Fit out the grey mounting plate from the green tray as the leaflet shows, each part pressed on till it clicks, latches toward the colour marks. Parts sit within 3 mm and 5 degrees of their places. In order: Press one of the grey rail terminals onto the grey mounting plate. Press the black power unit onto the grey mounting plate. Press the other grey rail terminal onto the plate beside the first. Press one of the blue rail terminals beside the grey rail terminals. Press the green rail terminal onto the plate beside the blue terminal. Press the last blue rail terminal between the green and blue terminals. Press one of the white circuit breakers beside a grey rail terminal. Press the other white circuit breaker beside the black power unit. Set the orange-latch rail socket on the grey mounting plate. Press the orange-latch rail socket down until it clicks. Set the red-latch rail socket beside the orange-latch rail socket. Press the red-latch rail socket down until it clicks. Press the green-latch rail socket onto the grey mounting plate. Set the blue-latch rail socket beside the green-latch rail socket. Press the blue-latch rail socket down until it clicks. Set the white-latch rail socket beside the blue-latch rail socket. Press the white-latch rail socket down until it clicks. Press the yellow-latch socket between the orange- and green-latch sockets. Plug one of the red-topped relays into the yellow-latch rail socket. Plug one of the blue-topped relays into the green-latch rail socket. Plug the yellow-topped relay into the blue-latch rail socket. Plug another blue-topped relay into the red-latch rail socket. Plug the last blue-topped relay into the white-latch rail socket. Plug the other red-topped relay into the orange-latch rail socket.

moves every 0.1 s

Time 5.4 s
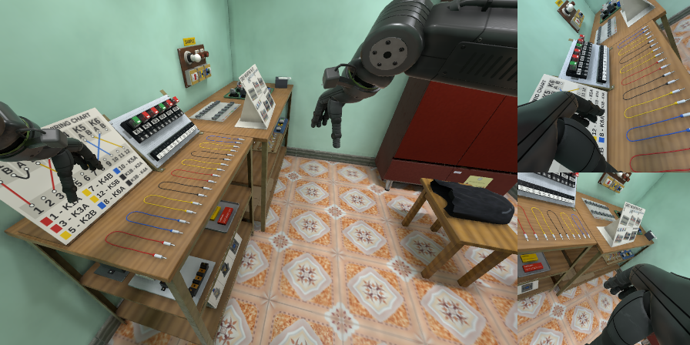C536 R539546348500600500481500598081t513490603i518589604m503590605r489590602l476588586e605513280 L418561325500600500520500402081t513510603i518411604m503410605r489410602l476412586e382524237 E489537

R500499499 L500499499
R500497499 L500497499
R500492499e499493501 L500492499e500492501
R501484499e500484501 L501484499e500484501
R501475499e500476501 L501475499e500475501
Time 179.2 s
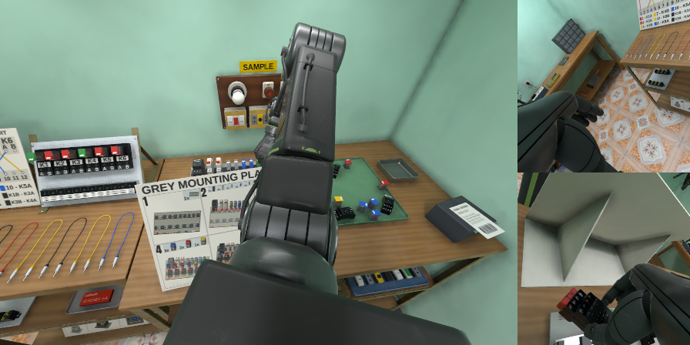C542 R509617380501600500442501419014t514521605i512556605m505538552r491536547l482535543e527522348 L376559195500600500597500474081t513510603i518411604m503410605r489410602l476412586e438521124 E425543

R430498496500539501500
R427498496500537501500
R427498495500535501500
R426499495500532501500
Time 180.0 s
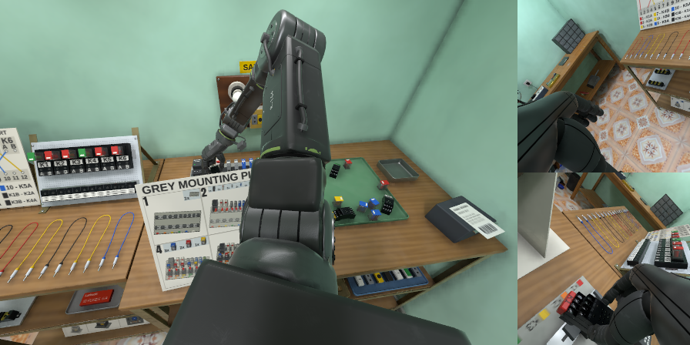C542 R462618378501600500404501473013t511522604i512557606m505538552r491536547l482535543e518519348 L376560195500600500597500474081t513510603i518411604m503410605r489410602l476412586e439521124 E425543

R432519496500516501500
R443528497500512501500t505529488i506469486
R456535498501509501500
R473536499
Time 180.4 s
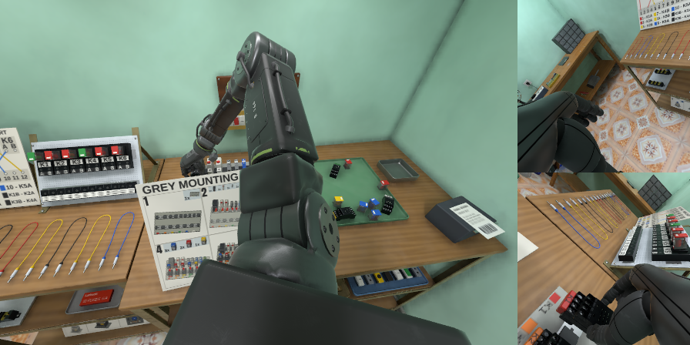C542 R444627377501600500401501486014t511521604i512557606m505538552r491536547l482535543e507527351 L376560195500600500597500474081t513510603i518411604m503410605r489410602l476412586e439521124 E425543

R487532499
R496521500
hold
R501503500500501501500
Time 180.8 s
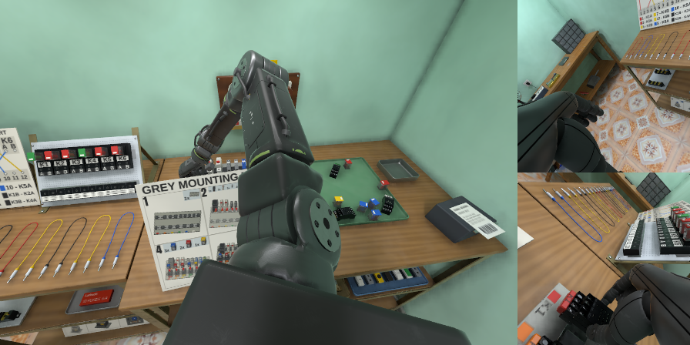C542 R442634378500600500401501488014t512521604i512557606m505538552r491536547l482535543e504534353 L377559195500600500597500474081t513510603i518411604m503410605r489410602l476412586e439522123 E425543

R501500499
hold
hold
R502499499499500501500t504532487i506468485
R502500499497501502500
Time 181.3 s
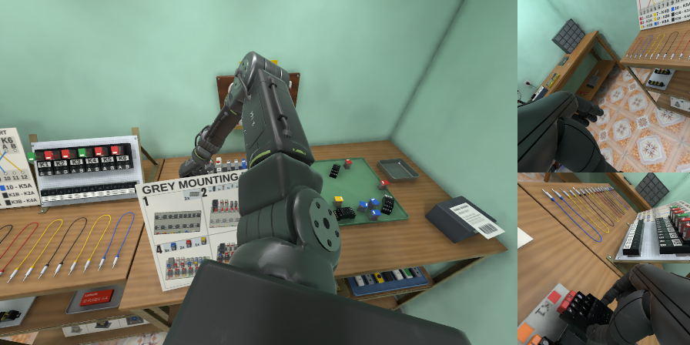C542 R442634378500600499401500488014t512521604i513557606m505538552r491536547l482535543e505535354 L376560195500600500597500474081t513510603i518411604m503410605r489410602l476412586e439522124 E425543

R502501499496501503500
R502502499t505532486i506467484
R501503500498501502500
R501504499
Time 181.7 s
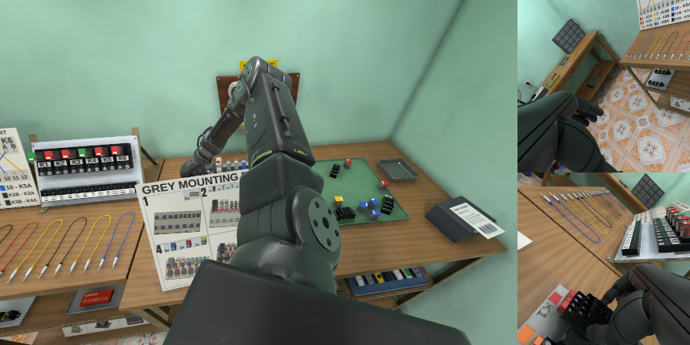C542 R442635377497600496401497489013t512521604i513557606m505538552r491536547l482535543e506537354 L376559195500600500597500474081t513510603i518411604m503410605r489410602l476412586e439522124 E425543

R501505499
R501506499
R500506499
R501507499
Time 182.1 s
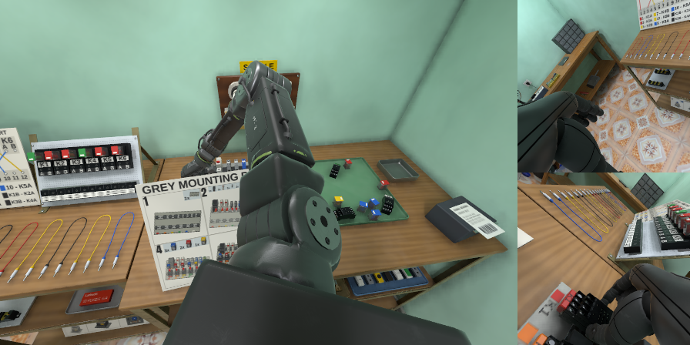C542 R442637377497600496401496490013t512521604i513557606m505538552r491536547l482535543e506539355 L376560195500600500597500474081t513510603i518411604m503410605r489410602l476412586e439522124 E425543

R501506499
R501506499
R501506499
R501508499
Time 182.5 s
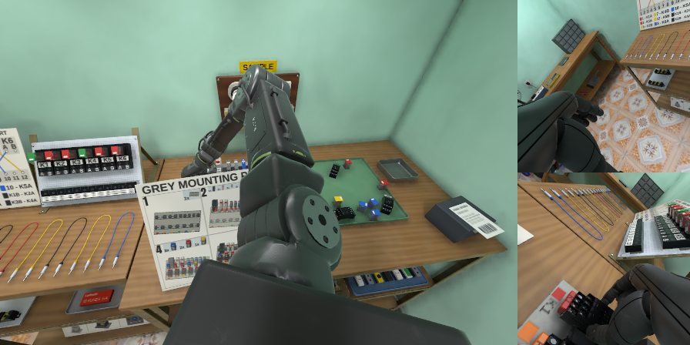C542 R442639378497600496401496490014t512521604i512556606m505538552r491536547l482535543e505541355 L376560195500600500597500474081t513510603i518411604m503410605r489410602l476412586e439522124 E425543

R501510499
R501512499
R501513499
R501513499
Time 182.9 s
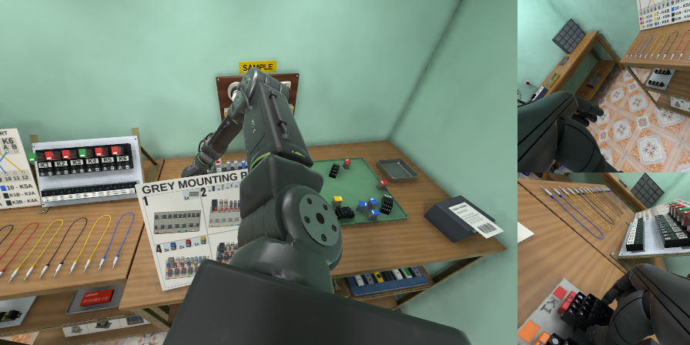C542 R441640378496600496401496490014t512520604i513555605m505538552r491536547l482535543e504543356 L376560195500600500597500474081t513510603i518411604m503410605r489410602l476412586e438522125 E425543

R502514499
R502515499
R502516499
R500501502500500500500
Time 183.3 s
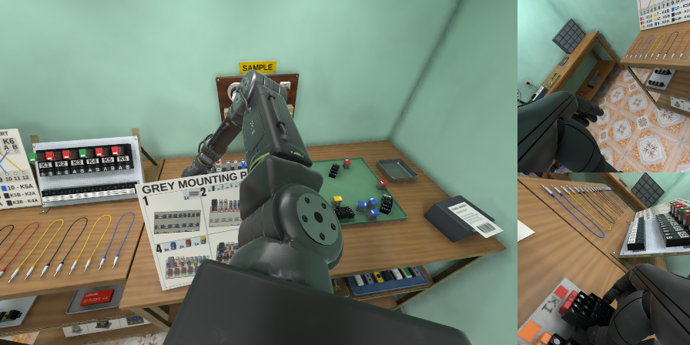C542 R441641379497600496401496490014t511520604i513555605m505538552r491536547l482535543e503544356 L376560195500600500597500474081t513510603i518411604m503410605r489410602l476412586e438522125 E425543

R500501502 L499500503
hold
hold
Rt503535486i505471486
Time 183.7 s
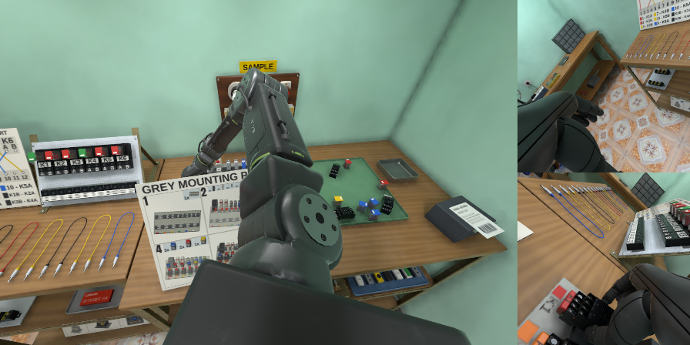C542 R441641378497600496401496490015t513519604i513554605m505538552r491536547l482535543e504543355 L376560195500600500597500474081t513510603i518411604m503410605r489410602l476412586e438522124 E425543

hold
R500500500
hold
hold
hold
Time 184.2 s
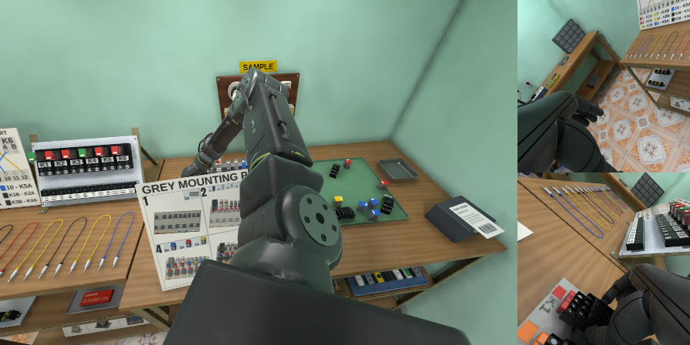C542 R441640378497600496401496490015t513519604i514554605m505538552r491536547l482535543e505542355 L376560195500600500597500474081t513510603i518411604m503410605r489410602l476412586e438522124 E425543

Rt502531489i504473488
R501501500t501515497i502487496
R501502500t500499500i500501500
hold
R501502500t500499500i500502500
Rt500499500i500502500
Rt500497500i500504500
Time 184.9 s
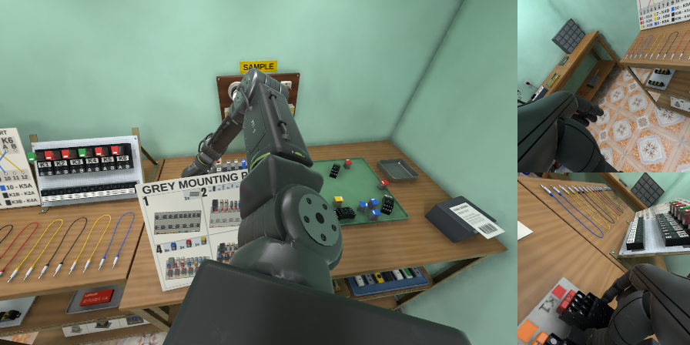C542 R441641378497600496401496490019t513516604i514557605m505538552r491536547l482535543e505543355 L376560195500600500597500474081t513510603i518411604m503410605r489410602l476412586e439522124 E425543

Rt499496500i499506500m500499504r500499503l500500501
Rm500498506l500498504
Rm500499506r500498506l500499503
Rm500500505r500500504
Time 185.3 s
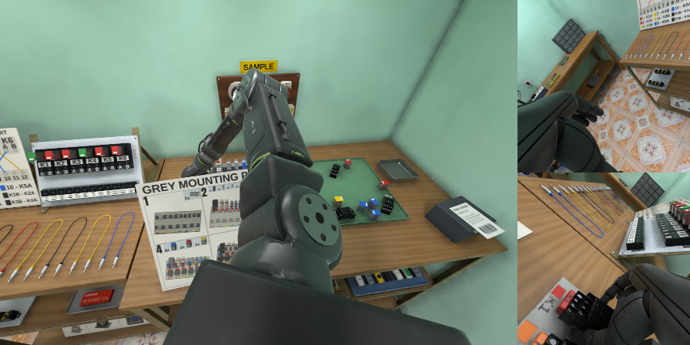C542 R441641378497600496401496490022t513515604i513563605m505536558r491535550l482533546e505543355 L376560195500600500597500474081t513510603i518411604m503410605r489410602l476412586e439522124 E425543

Rt499498500i500501500m500500504r500500503l500500501
R502500499m500500503r500500502l500500501
R502496499l500500501
R502491499r500500502l501500501
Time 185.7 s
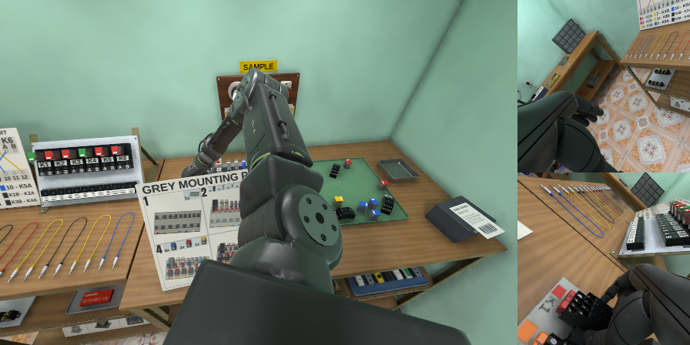C542 R442641378497600496401496490023t513514604i513564605m505536562r492534554l481533547e505543355 L376560195500600500597500474081t513510603i518411604m503410605r489410602l476412586e439522124 E425543

R501484499r500500501l501500501
R501478499t500501500l500500501
R501475499r500499501l500500501
R501476499l500500501
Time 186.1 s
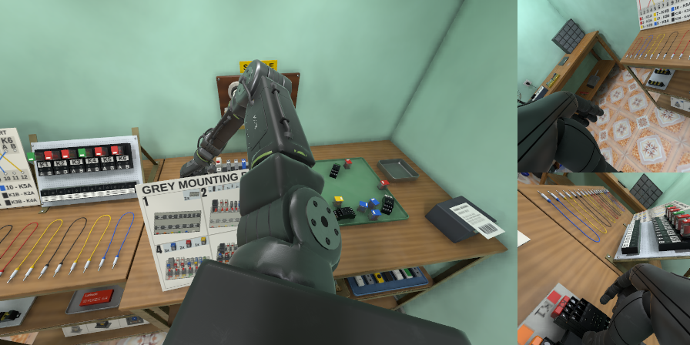C542 R442635378496600496401496490024t512514604i513564605m505536562r492534555l482533548e506538354 L376560195500600500597500474081t513510603i518411604m503410605r489410602l476412586e439522124 E425543

R502482499502499499500
R502490499504498497500t500501500l500500501
R502495499505498497500
R502498499
